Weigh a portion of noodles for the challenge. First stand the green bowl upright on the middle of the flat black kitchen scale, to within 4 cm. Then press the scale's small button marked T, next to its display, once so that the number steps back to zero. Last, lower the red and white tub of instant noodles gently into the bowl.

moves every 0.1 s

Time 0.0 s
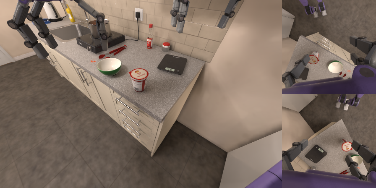C548 R544526338500600500400500490128e606485284 L459533315500600500401500490128e390487270

R500500500500500500487
R496503502500501501500
R490506505500503501475
R481512510501505502500
R471519515501508504466
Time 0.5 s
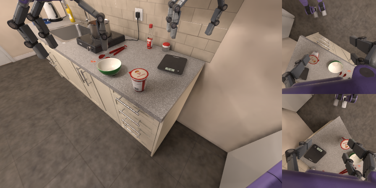C548 R537531341497600501400497497101e603485287 L459533315500600500401500490128e390487270

R465524518501511505500
R462525520502512505487e480501518
R460526521502511505500e478501518
R459526520502511506482e477503519
R460526521503512506500
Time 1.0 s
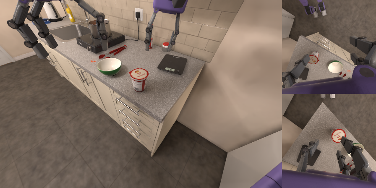C548 R516545352489599505402488519065e592487298 L459533315500600500401500490128e390487270

R461526521503512506482
R460527521502512506500
R460526521502512506500
R460526521503512506500e472507516
R460526521503512506500
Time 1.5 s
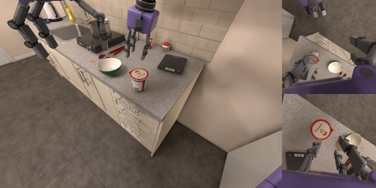C548 R496558363481598511410479538052e576491308 L459533315500600500401500490128e390487270

R460525520502512506500
R460526521502512506500
R461525521503511505500
R463524519503510505500
R470519515502509505500e475510507
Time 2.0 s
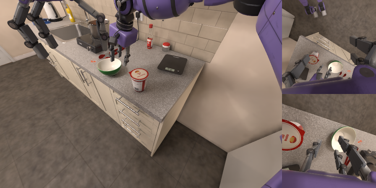C548 R472574374475595519424469557052e558500316 L459533315500600500401500490128e390487270

R480513511502506503500
R490506507502503502500
R497502503
hold
hold
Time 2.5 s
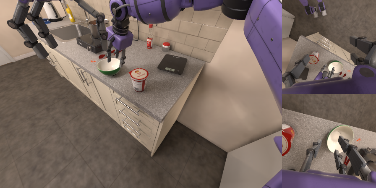C548 R468576377474594522427466559052e553501317 L459533315500600500401500490128e390487270

R499501500
R499505501
R498510502
R496517504
R494523506
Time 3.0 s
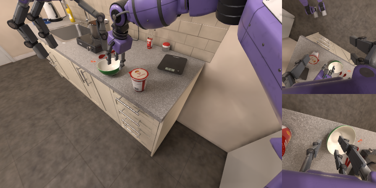C548 R467582378473594522427466559052e552504318 L459533315500600500401500490128e390487270

R494526507
R494525507500500500492
R496519504
R497512502
R499505502
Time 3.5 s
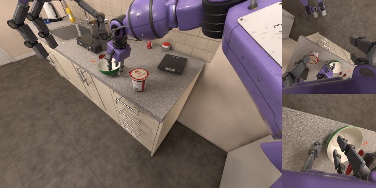C548 R464592381474594521427466559044e547512321 L459533315500600500401500490128e390487270

R500501501
hold
R500500500500501500460
R500500500500501500460
R500500500500500500463
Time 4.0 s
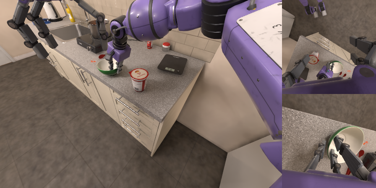C548 R464593381474594521427466560022e547512321 L459533315500600500401500490128e390487270

hold
hold
hold
R500493500500502500500
R502486500500504500500
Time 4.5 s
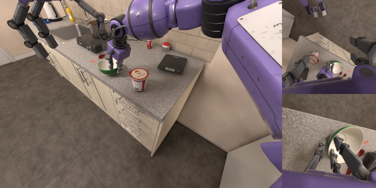C548 R465591381475594522428467561021e547511320 L459533315500600500401500490128e390487270

R506476502501508501500e504480495
R515471503501512501500
R530474507501515501500
R543485510500516501500
R550493513500515501500
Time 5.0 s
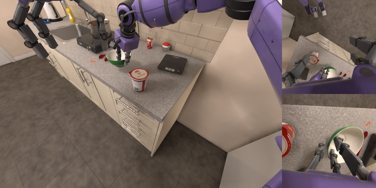C548 R480580385480594528447466577021e555501317 L459533315500600500401500490128e390487270

R552497513500515500500
R552499512500515500500e527493493
R551498512500515500500e525493492
R551497512501515500500e525495492
R551498512501515500500e524498493
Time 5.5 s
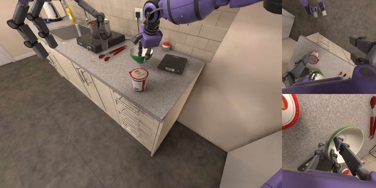C548 R509579392490594532472466590021e570498313 L459533315500600500401500490128e390487270

R551499512501515500500e522497492
R552499513500515500500e520498492
R551498513501514500500
R552499512501515500500
R552499512501515500500
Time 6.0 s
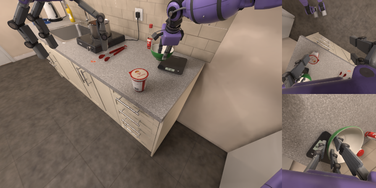C548 R538579399499594534499466594021e581499309 L459533315500600500401500490128e390487270

R550500512501513500500
R542507510501512499500
R532513507501510499500e504505500
R517513504501506499500
R505508501501502500500
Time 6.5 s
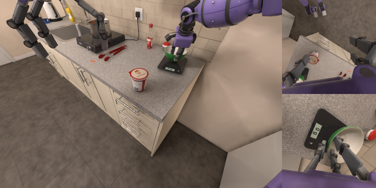C548 R555584402505594533515467593021e586502308 L459533315500600500401500490128e390487270

R499503500
hold
R500499500
R500499500
R500500500
R500501500
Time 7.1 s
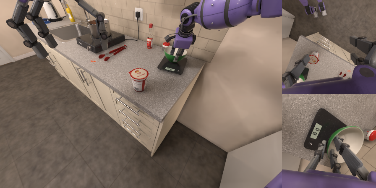C548 R556585403505594533515466593021e586503309 L459533315500600500401500490128e390487270

R500503500
R500504500
R500505500
R499504500
R499504499
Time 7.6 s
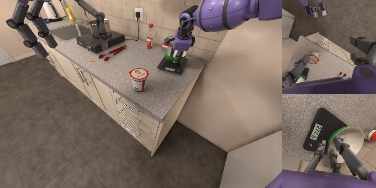C548 R555588403506594534515466593021e586504309 L459532315500600500401500490128e390487270

R500506499
R500498500500500500500
hold
R501499501500500501500
hold
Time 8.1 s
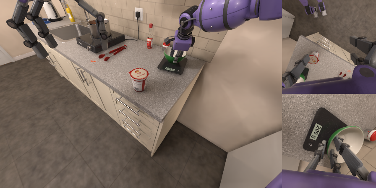C548 R556588403506594535515465592021e586503309 L459533315500600500401500490128e390487270

hold
hold
R499500500499500500527
hold
hold
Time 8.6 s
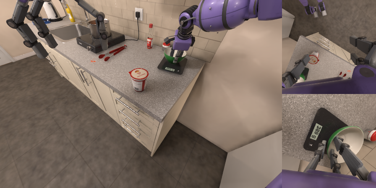C548 R555588403506594534516466593021e586504309 L459532315500600500401500490128e390487270

hold
R500500500
hold
hold
hold
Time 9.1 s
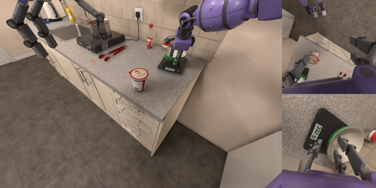C548 R555588403506594533515466593048e586504309 L459533315500600500401500490128e390487270

R500497499
R500492497
R499484494
R498475490
R501475485501497500485
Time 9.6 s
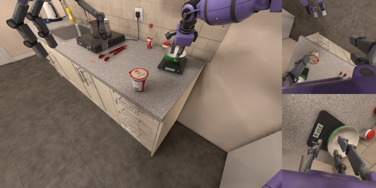C548 R555579399505594534515465593048e588500307 L459533315500600500401500490128e390487270

R507483480502493500500
R514499476503490500471
R519515475504486500500
R518527481504486500466e528507481
R512530491503491500500
